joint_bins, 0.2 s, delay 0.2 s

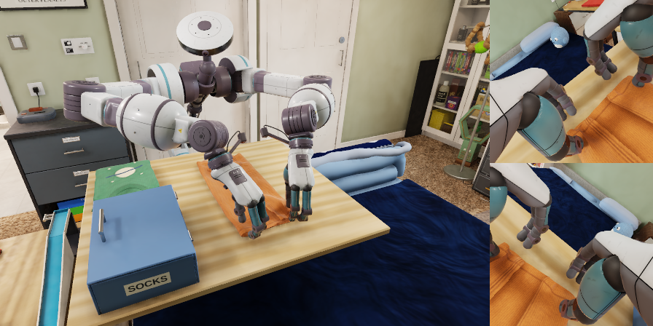R joints -37 133 70 86 81 -52 42, 930 -263 899, -1 7 -100, 100 7 -1, 40, tips 21 27 153, 30 88 154, 6 88 155. L joints 129 15 -88 69 75 -60 36, 943 -126 898, -5 -7 -100, -91 41 1, 40, tips 21 -28 153, 30 -88 155, 6 -88 155. Torso joints 268. Base. Camera 1467 -595 1407, -76 46 -46, 53 85 -2

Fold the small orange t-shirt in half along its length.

126 128 129 128 127 127 128 86 128 128 128 128 128 128 128 128 128 127 128 128 127 128 129 128 85 128 128 128 128 128 128 128 128 128 129 128 128 128
